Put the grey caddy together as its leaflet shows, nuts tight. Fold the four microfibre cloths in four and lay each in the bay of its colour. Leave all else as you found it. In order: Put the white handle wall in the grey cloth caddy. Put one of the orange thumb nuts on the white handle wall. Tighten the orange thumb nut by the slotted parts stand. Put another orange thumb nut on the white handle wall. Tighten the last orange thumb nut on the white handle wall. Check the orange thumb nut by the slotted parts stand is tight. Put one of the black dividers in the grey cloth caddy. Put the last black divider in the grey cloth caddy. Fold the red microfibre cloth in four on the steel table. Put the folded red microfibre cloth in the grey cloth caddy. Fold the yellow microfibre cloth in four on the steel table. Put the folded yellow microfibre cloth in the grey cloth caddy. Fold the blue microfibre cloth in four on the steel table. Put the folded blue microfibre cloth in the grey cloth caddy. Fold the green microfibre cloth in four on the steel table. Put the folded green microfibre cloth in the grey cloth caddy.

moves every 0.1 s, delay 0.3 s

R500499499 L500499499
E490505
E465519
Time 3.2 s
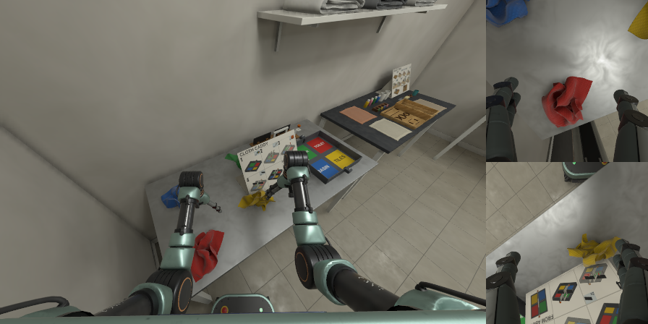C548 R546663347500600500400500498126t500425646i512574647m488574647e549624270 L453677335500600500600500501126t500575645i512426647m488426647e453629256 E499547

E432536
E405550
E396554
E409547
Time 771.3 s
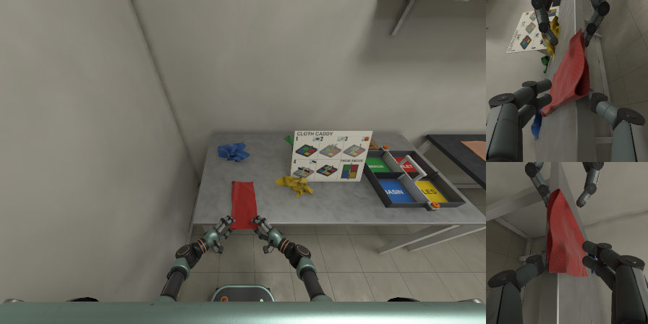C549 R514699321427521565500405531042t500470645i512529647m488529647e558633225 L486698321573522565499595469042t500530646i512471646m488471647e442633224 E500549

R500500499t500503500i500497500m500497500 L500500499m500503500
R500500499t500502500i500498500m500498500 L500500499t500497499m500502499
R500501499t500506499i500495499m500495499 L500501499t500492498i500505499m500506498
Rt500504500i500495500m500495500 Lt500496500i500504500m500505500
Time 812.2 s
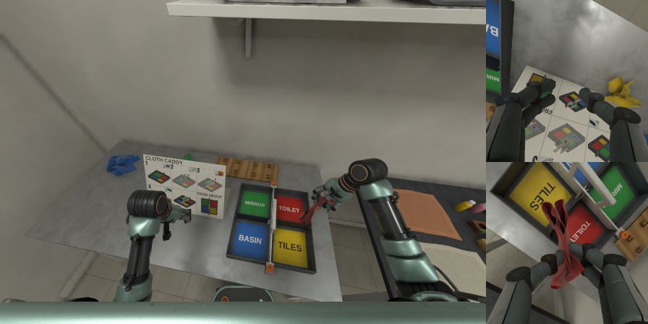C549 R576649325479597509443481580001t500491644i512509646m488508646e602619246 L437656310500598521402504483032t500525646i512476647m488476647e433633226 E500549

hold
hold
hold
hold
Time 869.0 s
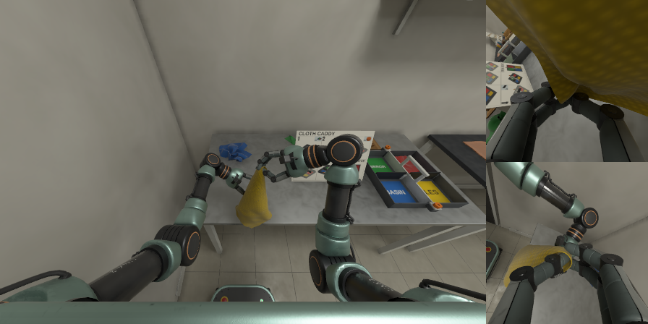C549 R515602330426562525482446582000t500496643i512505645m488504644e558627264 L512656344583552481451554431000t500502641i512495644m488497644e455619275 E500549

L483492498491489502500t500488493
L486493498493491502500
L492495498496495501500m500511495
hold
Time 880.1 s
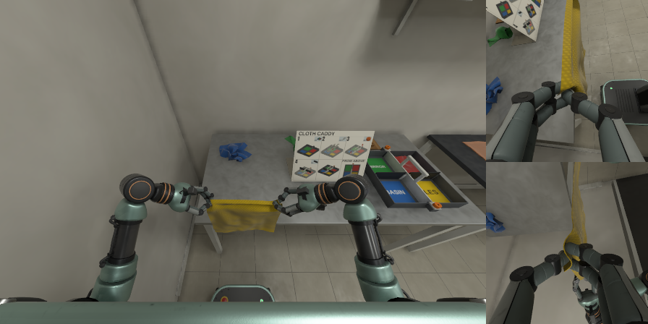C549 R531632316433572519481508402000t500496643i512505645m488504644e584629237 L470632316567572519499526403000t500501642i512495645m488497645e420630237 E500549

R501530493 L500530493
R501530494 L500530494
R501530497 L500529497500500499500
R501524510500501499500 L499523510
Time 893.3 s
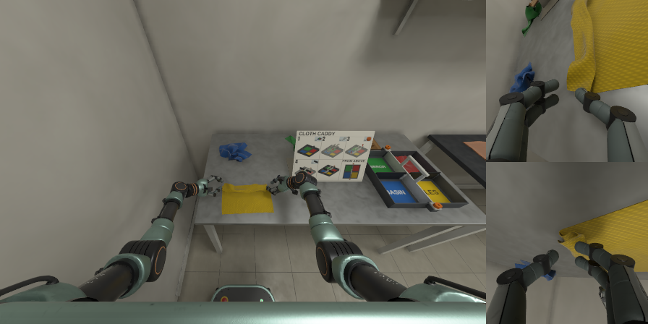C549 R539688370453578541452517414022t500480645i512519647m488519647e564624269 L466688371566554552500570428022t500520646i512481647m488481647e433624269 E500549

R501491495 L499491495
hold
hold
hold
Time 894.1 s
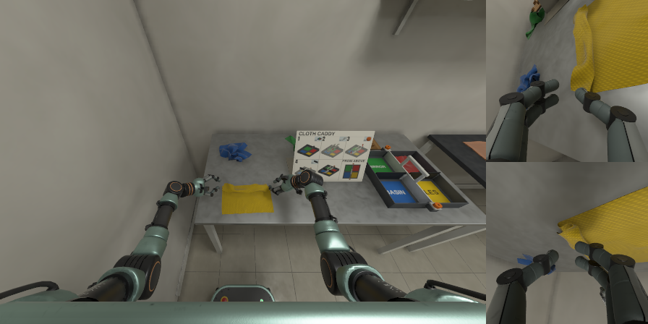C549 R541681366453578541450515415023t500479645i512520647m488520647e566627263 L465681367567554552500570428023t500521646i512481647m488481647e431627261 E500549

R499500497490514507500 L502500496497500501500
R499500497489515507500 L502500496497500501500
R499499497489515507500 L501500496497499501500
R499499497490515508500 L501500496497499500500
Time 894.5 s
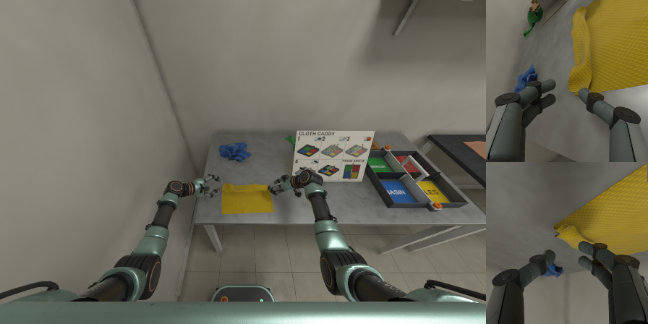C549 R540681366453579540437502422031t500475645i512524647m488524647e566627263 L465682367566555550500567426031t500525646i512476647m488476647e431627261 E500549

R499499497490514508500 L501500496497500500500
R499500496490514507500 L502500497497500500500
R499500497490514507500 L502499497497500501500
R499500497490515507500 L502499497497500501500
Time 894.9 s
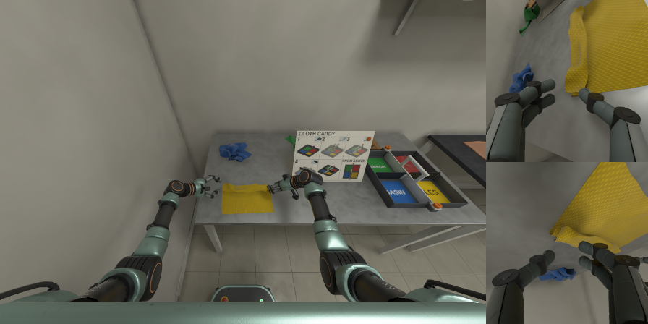C549 R540682365452580538422481441032t500475645i512524647m488524647e565627263 L466682365566558548500564423031t500525646i512476647m488476647e432628260 E500549

R500499497490514507500 L501500496
R499499497490514508500 L502500496497499500500
R499500497490514508500 L502500496497499500500
R499500497490515508500 L502500497497500501500
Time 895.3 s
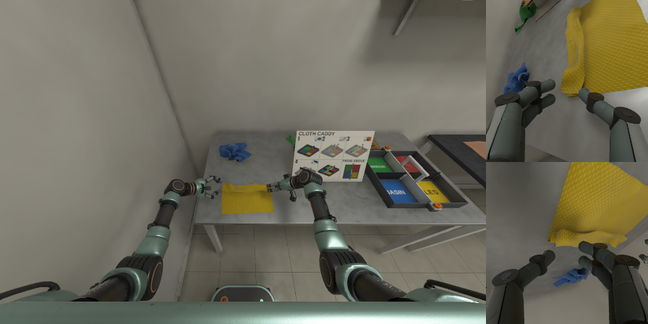C549 R539682364452580536414466462032t500475645i512524647m488524647e565627263 L466683364565561546499561421031t500525646i512476647m488476647e432628260 E500549

R499500496490514507500 L501500497497500501500
R499500496490514507500 L501500497
R499500496489515507500 L502500496497499500500
R499500497490515507500 L502500496497500501500
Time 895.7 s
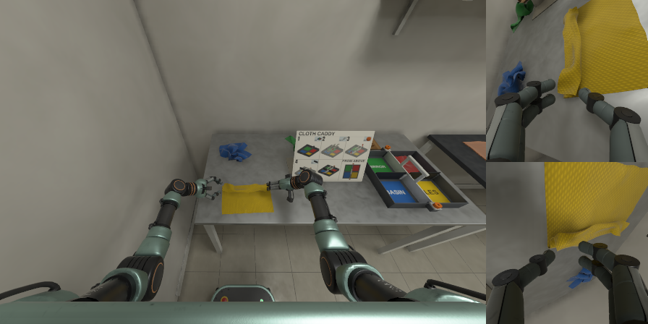C549 R539682363450580534413453485032t500475645i512524647m488524647e566627263 L467683363564563543499557418031t500525646i512476647m488476647e433628260 E500549

R499500497490514508500 L501499496497500501500
R499500497490514508500 L501500497497500500500
R500499497490514508500 L501501496497499500500
R499500497490515507500 L501500497497499501500
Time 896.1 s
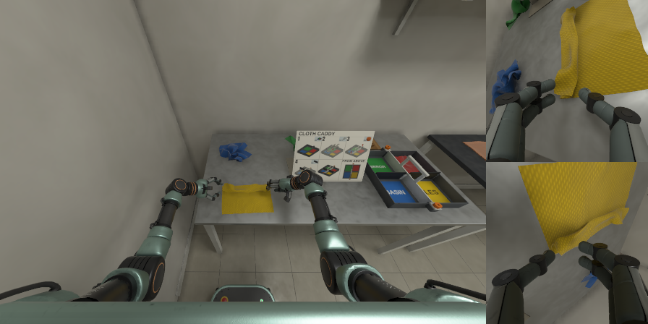C549 R538683362449580533418443511032t500475645i512524647m488524647e566627263 L468684362563565541499554416031t500525646i512476647m488476647e434628260 E500549

R499500496489515507500 L501500496497500501500
R498500496490514507500 L502499497497500500500
R499500497490514508500 L502500496497500500500
R499500497490514508500 L502500496497500501500
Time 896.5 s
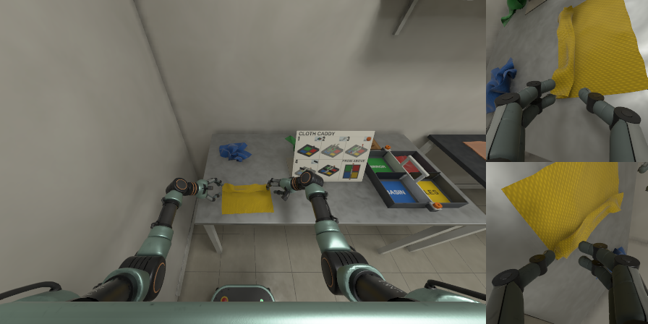C549 R538683361448579532428439533032t500475645i512524647m488524647e566627263 L468684361563567539500550414031t500525646i512476647m488476647e434628260 E500549

R499499497490514507500 L502500497498500501500
R499500496490514507500 L501500497498499500500
R499500496492512506500 L501499497498499500500
R500500497493509505500 L501499497498500500500
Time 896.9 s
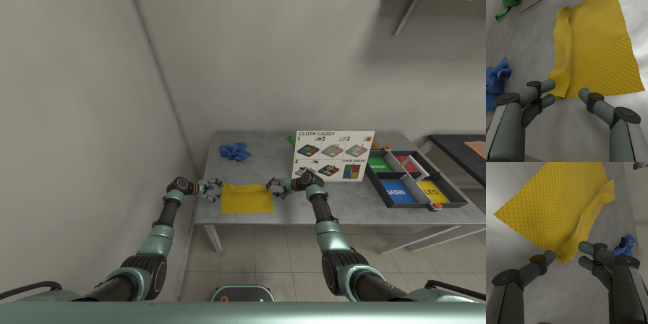C549 R538683360446578531446439557032t500475645i512524647m488524647e567627262 L469685360562570536499546411031t500525646i512476647m488476647e435628261 E500549

R500499498496505503500
hold
R500499499
hold
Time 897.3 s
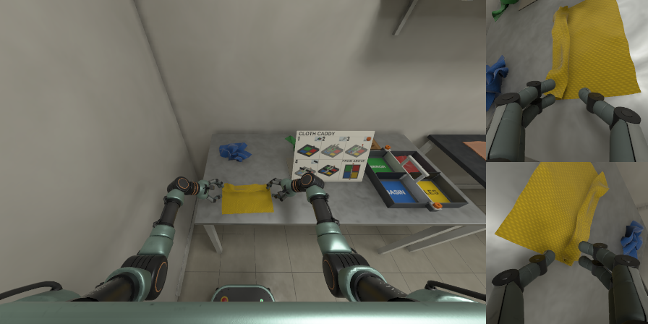C549 R537684359444577531458442570032t500475645i512524647m488524647e567627262 L469685359562570534500544410031t500525646i512476647m488476647e435628261 E500549

R500499499500501500500 L500499499
R499500499498503501500 L503501497499500501500
R498502499496506503500 L506503496498499501500
R498504499493509505500 L509505494497499502500
R498505498491512506500 L510506493496499502500
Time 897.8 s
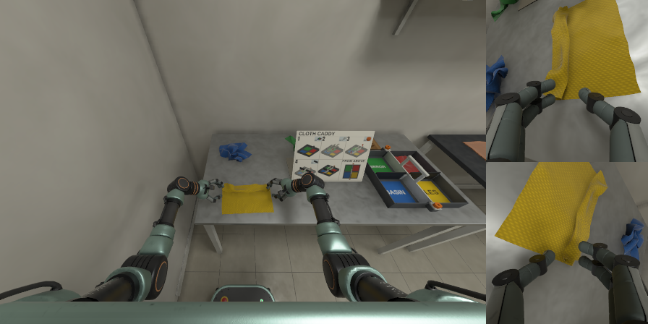C549 R537684359444577531460442571032t500475645i512524647m488524647e567627262 L470685359562571534499544410031t500525646i512476647m488476647e436628261 E500549

R498505498491512506500 L511507493496499502500
R498505498491512506500 L510507493497499502500
R498505498491512506500 L507510495
R498505499491512506500 L503513497
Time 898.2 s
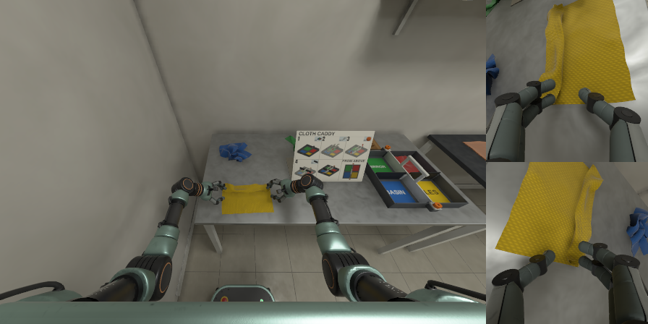C549 R537686359443576531474448581032t500475645i512524647m488524647e567627262 L473687357560574532500540408031t500525646i512476647m488476647e438628260 E500549

R498509499492511506500 L500514499499500500500
R498513499493509505500 L499513499
R498520498495506503500 L499511500
R499521499 L499508499
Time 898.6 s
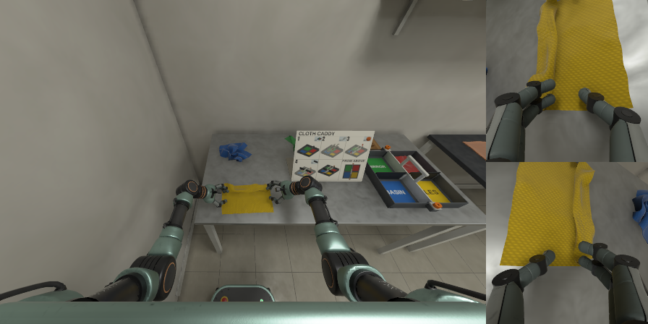C549 R536689359442575531494458591032t500475645i512524647m488524647e566627263 L475693356559575530500537407031t500525646i512476647m488476647e441628261 E500549

R500514499 L500504500
hold
R501501499
hold
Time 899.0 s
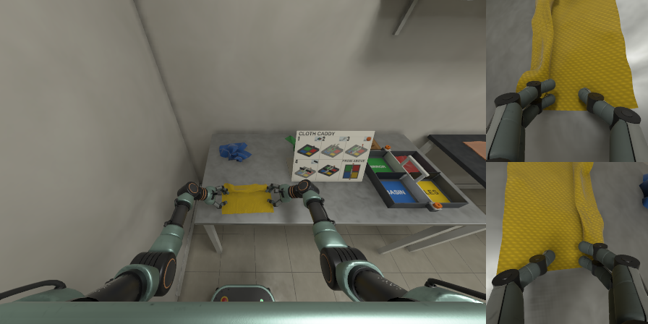C549 R535697359441575530500462593031t500476645i512524647m488524647e566626266 L475697356559575530500537407031t500524645i512476647m488476647e441627263 E500549

Rt500498501 L500501499t500503501
R500501497 L499501497
R499501493 L498501493
R498501488t500497502 L497502489
R497501484t500495502 L496502485t500504501
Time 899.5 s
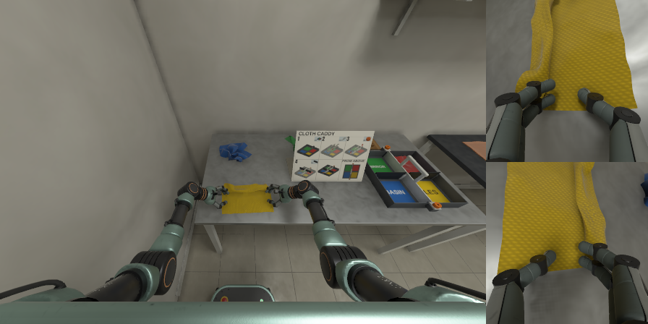C549 R535697359441575530500462593030t500476645i512524647m488524647e566626267 L475697356559575530500537407030t500524645i512476647m488476647e441627264 E500549

R496501481 L495501483t500506501
R495501481t500494502 L495501483
R495501481t500493501 L496502484t500506501
R496502482 L496502484500500500500t500506501
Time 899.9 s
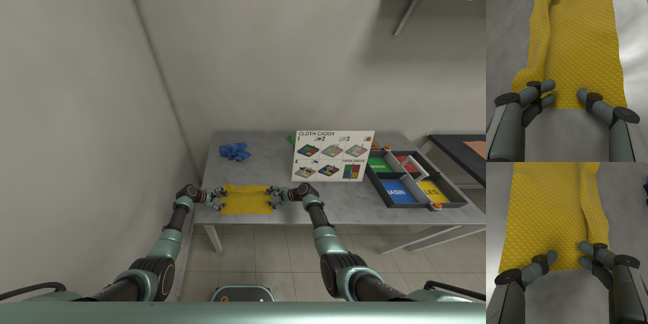C549 R534697354441575531500462593029t500478645i512524647m488524647e565628260 L474697352559575530500537407029t500523645i512476647m488476647e440629258 E500549

R496502482t500493501 L496502483
R496502481 L495502483t500507502
R496502481t500492502 L495502483
R496503481 L495503483t500507502
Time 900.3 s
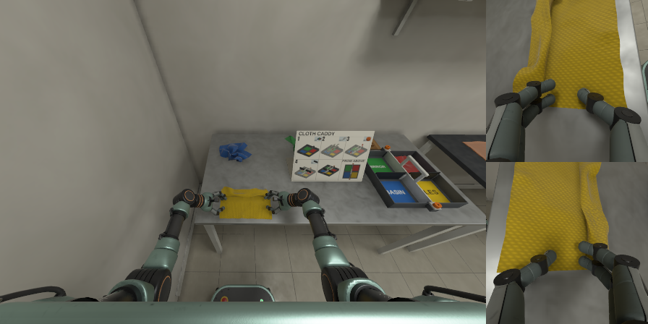C549 R533697347441575531500462593030t500477645i512524647m488524647e565630253 L472697346559575531500538407030t500523645i512476647m488476647e439631252 E500549

R496503483t500492502 L496503485t500507502
R496503486 L497503487t500508502
R498503490t500491502 L498503491
hold
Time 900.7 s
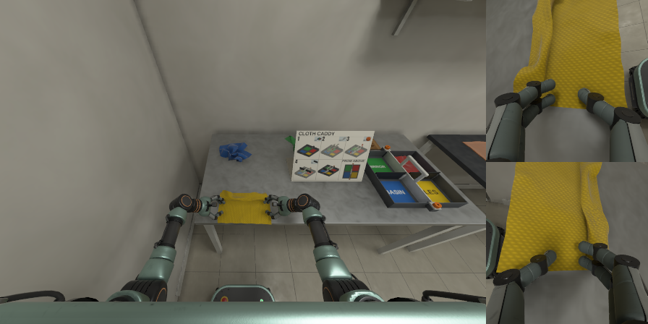C549 R531697341441575531500462592030t500477645i512524647m488524647e564632247 L471697341559575531500538407030t500523645i512476647m488476647e437632246 E500549

Rt500490502 Lt500509502
hold
Rt500489502 Lt500510502
R501496495500500499500t500483502i500505500m500505500 L498496495t500516502i500495500m500495500
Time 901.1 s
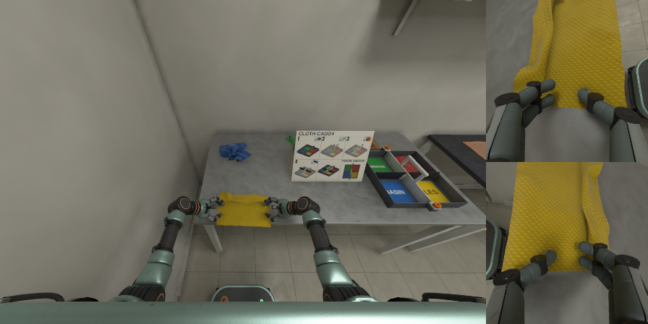C549 R530697340441575531500462592030t500477645i512524647m488524647e564632245 L470697340559575531500538407030t500523645i512476647m488476647e437632245 E500549

R504485492501500499500t500482502 L495485492501500500500t500517502
R508482485506499500500t500484501 L491482485506501500500t500515501
R512488477513498501500t500500499 L487489478513502499500t500500499
R515497470517498501500t500508499i500501500 L485497471517502498500t500493499
R516500470518498502500t500510499 L484500470519501498500t500491499
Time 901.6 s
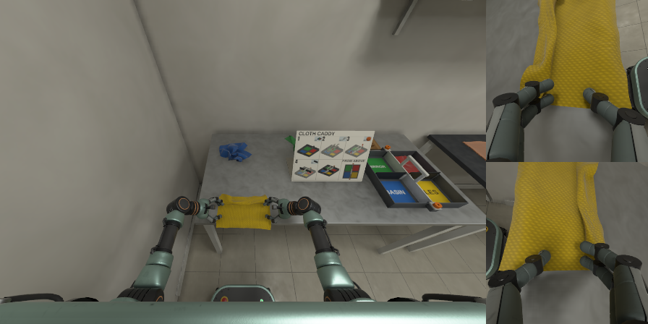C549 R532693337442575532500461592048t500462647i512527647m488527647e565633239 L469693337559575531500538408048t500537647i512472647m488472647e435633239 E500549

R516501471519498502500 L483501471519501498500
R516501472519498502500 L483502472519502498500
R513503474519498502500 L486504474519502498500
R510506476519498502500t500501500 L489507475519502498500t500499500
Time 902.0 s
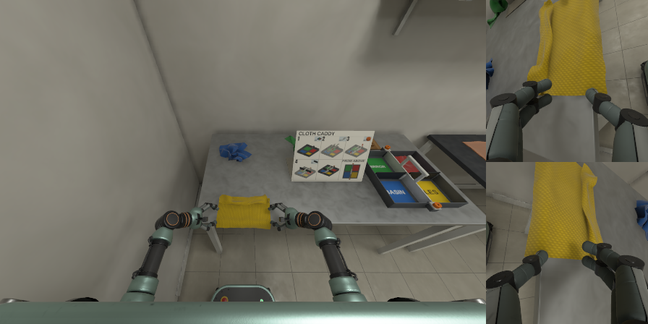C549 R538692327439565546498441581044t500468646i512529647m488529647e573631222 L463692327561564546499559419044t500532646i512471647m488471647e427631222 E500549

R507512478518498501500 L493512478518502499500
R503516481518498501500 L498515482518502499500
R499519483519498502500 L501519484519502498500
R498519485519499502500 L502519485519502498500
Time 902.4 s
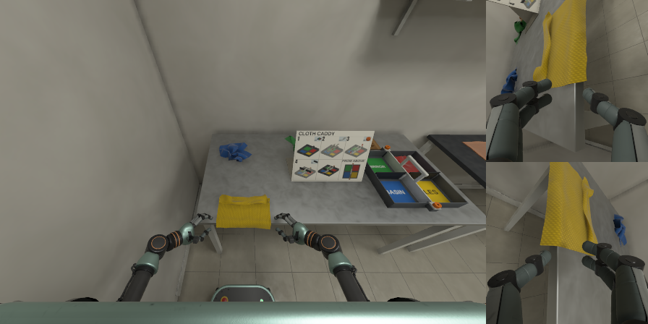C549 R542693317436549559498422563042t500469646i512529647m488529647e578628212 L457694317564549559499578437042t500531646i512471647m488471647e422628212 E500549

R498516488517499501500 L501517487517501499500
R499512490513499500500 L500512490513501499500
R500508494509499500500 L500507494509501499500
L501503497
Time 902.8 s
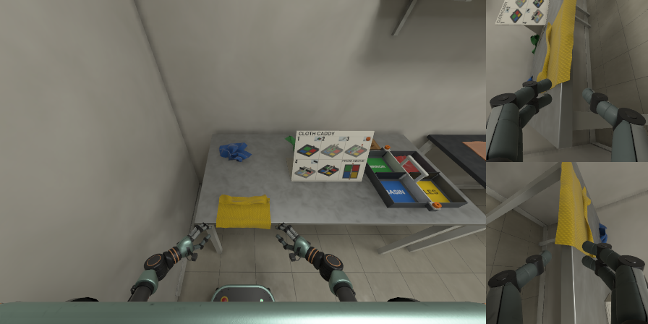C549 R542701311434531568499409541042t500470646i512529647m488529647e575629213 L458701311566531568499591459042t500530646i512471647m488471647e425629213 E500549

R500500499
L500500499500500501500
hold
hold
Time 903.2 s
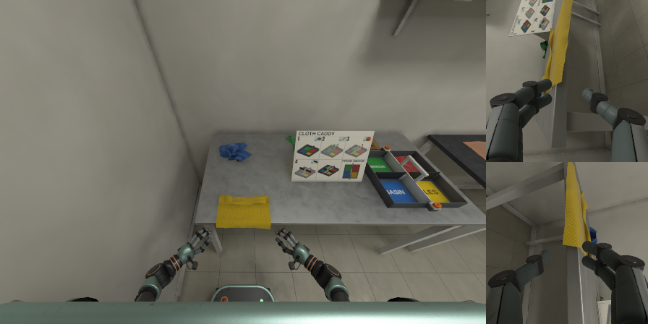C549 R542704309433524571499405531042t500470646i512529647m488529647e574630216 L458704309567523570500595469042t500530646i512471647m488471647e426630216 E500549

R497501505 L502500505
R493503512 L506503513
R490505519500500501500 L510504519
R490505520 L510505520
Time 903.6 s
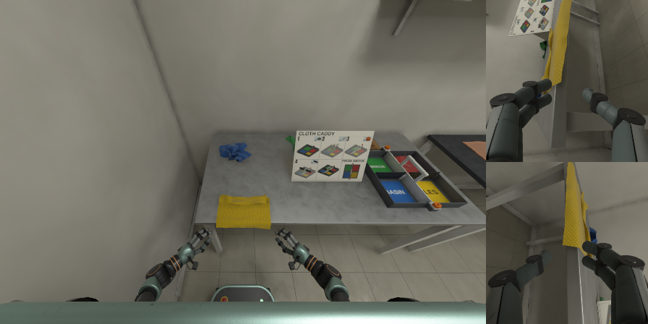C549 R542704309433524571499405531042t500470646i512529647m488529647e574630216 L458704309567523570499595469042t500530646i512471647m488471647e426630217 E500549

R489504520 L510505519
R488504518 L511504518
R487502517 L513502517
R486500517 L514500517
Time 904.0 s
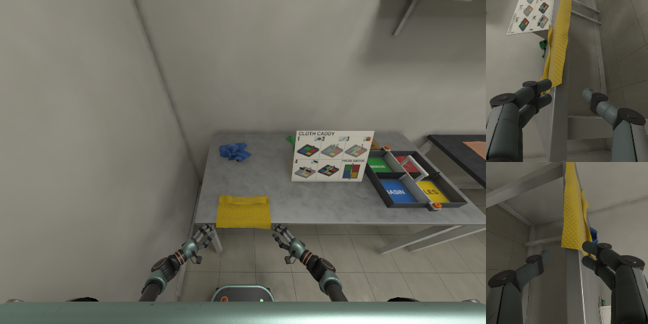C549 R538706316433523571500405531042t500470646i512529647m488529647e570632224 L461706316567523570499595469042t500530646i512471647m488471647e429632224 E500549

R488498513 L512498512
R492498506 L508498505
R496495498 L504495498
R498491494 L502490494
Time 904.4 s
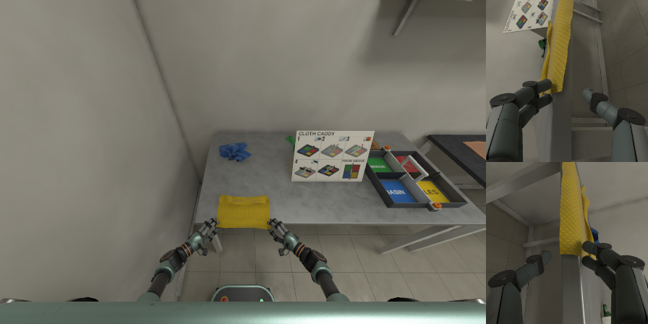C549 R533706323433523571500405531042t500470646i512529647m488529647e567633231 L467707323567523570499595469042t500530646i512471647m488471647e433633231 E500549

R500488493 L500487494
R500486496 L500486496
R500486498 L500487498
R500487498 L500488498
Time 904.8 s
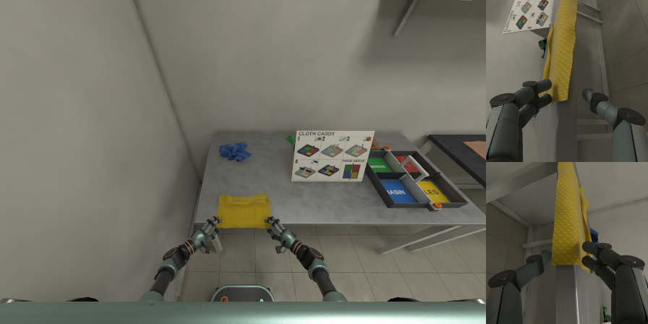C549 R531704323433524570500405531042t500470646i512529647m488529647e566633226 L468704323567524570499595469042t500530646i512471647m488471647e433633226 E500549

R500490498501500501500 L500490498
R500495498
hold
hold
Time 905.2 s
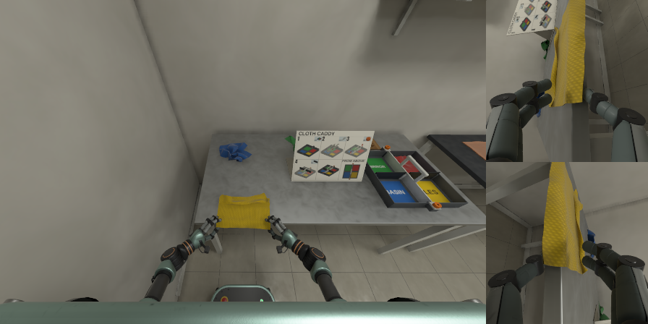C549 R531699322433524570499405531042t500470646i512529647m488529647e567632222 L468699322567524570499595469042t500530646i512471647m488471647e433632222 E500549

hold
hold
hold
R500500500 L500500500
hold
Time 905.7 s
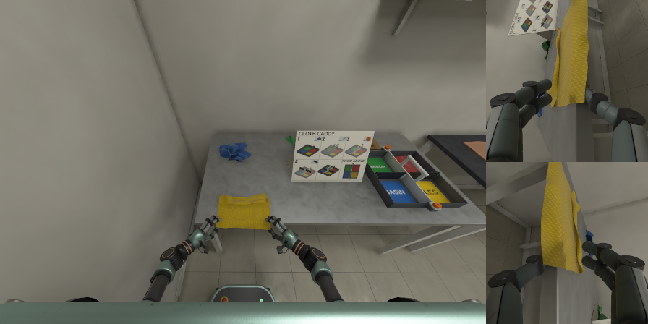C549 R531698322433523571500405531042t500470646i512529647m488529647e567632222 L468699322567524570499595469042t500530646i512471647m488471647e433632222 E500549

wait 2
R500500498m500499500 Lt500499500i500502500m500501500
Rt500505499i500496499m500495499 L500500499t500494499i500505499m500505499
R500501497t500504500i500497500m500496500 Lt500496500m500504500
Rt500505500i500495500m500495500 L501501500t500496499i500504499m500504499
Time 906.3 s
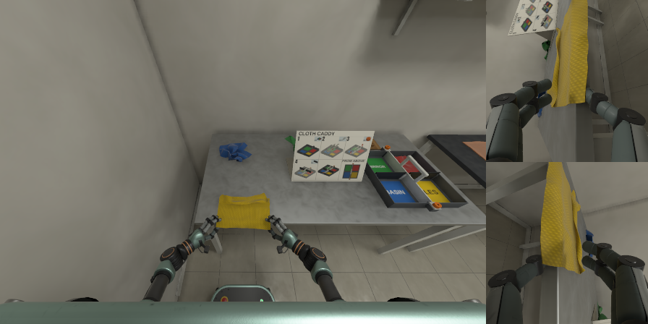C549 R531699322433523571500405531042t500470646i512529647m488529647e567632222 L468699322567524570499595469042t500530646i512471647m488471647e433632222 E500549

R500501498t500504500i500496500m500496500 Lt500490497i500508498m500508498
R500500498t500505500i500495500m500495500 L500500500t500495500i500504500m500505500
R500500498t500505500i500495500m500495500 L499500500i500503501
R500500498t500504500i500496500m500495500 Lt500499502i500502501m500502501
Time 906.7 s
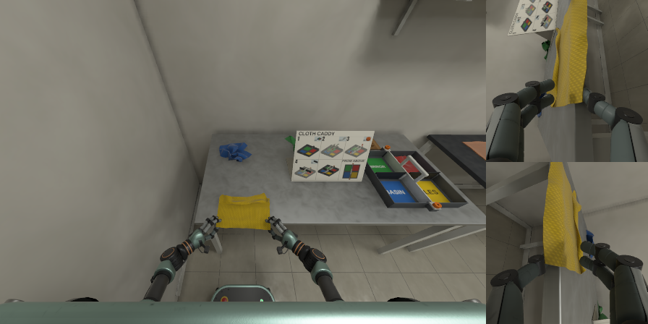C549 R531699322433523571500405531033t500474645i512525646m488524647e567632222 L469699322567524570499595469032t500525645i512476646m488476646e433632223 E500549

R500501498t500504500i500495500m500496500 L500501500t500497501i500504501m500504501
R500500498i500498499m500498499 Lt500497499i500503499m500503499
R500500498t500509497i500494498m500493498 Lt500490496i500508497m500508497
Rt500502500i500498500m500499500 L501500501t500482493i500514495m500514495
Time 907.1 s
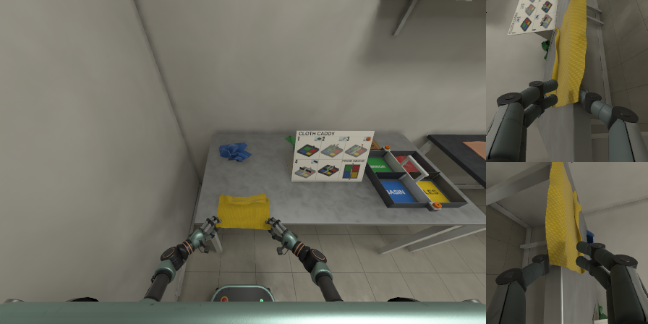C549 R531700321433523571500405531023t500479645i512520646m488519647e567632222 L468700323567524570499595469023t500520645i512480646m488480646e433632223 E500549

R500500499t500506498i500495499m500495499 Lt500480492i500515495m500515495
R500500499t500499501i500500501m500500501
Rt500503500i500498500m500497500 Lt500489496i500507498m500508498
Rt500510496i500493498m500492497 Lt500491497i500505499m500506499
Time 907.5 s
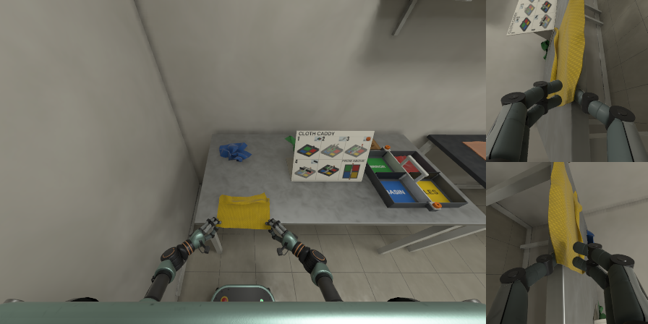C549 R531700321433522571500405531013t500485644i512516645m488514646e567632222 L468701322567524570499595469002t500510642i512491643m488491643e433632223 E500549

Rt500500501i500500501m500499500 Lt500493498i500504499m500505499
Rt500502499i500497499m500497499 Lt500492497i500505499m500506498
Rt500499503i500499502m500500502 Lt500491496i500506498
Lm500507498
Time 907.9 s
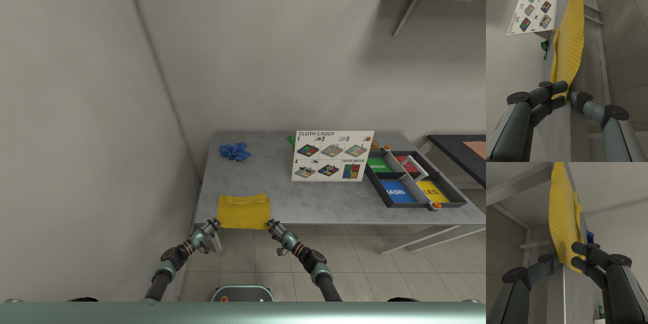C549 R531700321433522571500405531002t500491643i512511645m488510645e567632222 L468701322567524570499595469000t500507642i512493644m488492644e433632224 E500549

Ri500498501m500498501
Rt500504500i500495500m500496500 Li500506498
Rt500504500i500495500m500496500
Rt500505500i500495500m500496500 Lt500490496
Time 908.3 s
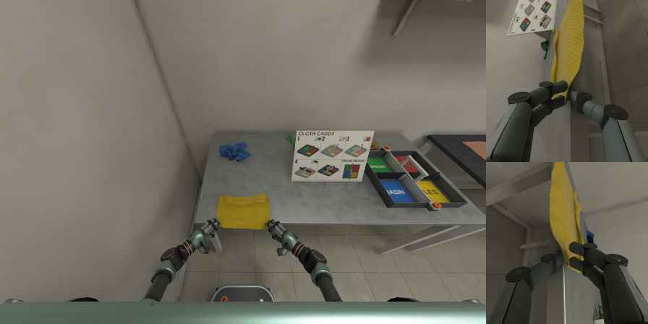C549 R531700321433522571500405531002t500490645i512511647m488509646e567632222 L468700322567524570499595469000t500507642i512493644m488492644e433632224 E500549

Rt500505500i500495500m500495500 Li500506498m500508497
Rt500506500i500494500m500494500
Rt500502499i500493499m500493499 Li500507498
Rt500509496i500493497m500493497 Li500507497
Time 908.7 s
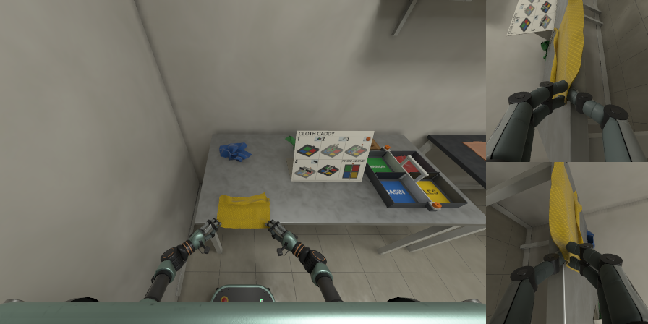C549 R531700321433522571500405531000t500493646i512507648m488507647e567632222 L468700322567524570499595469000t500507643i512493644m488492645e433632224 E500549

Rt500516492i500487494m500488494
Rt500522489i500484492m500484492 Li500507497
hold
hold
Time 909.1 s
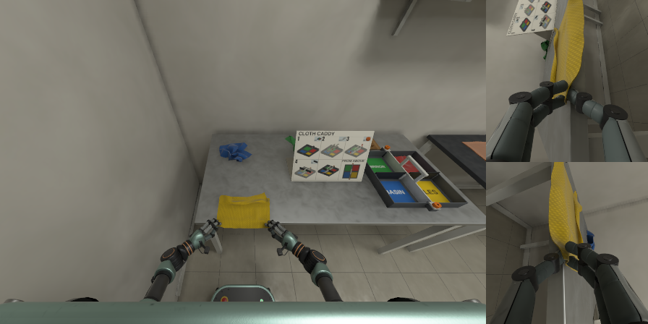C549 R531700321433522571500405530000t500493647i512506648m488505648e567632222 L468700322567524570499595469000t500507643i512493644m488492645e433632224 E500549

R501491502496500500500 L500489504497499499500
R501481504492500500500 L500479505493499499500
R502471505489500500500 L499469506490500499500t500489495
R502466505487500499500 L498465502487500500500t500495498i500504499m500504499
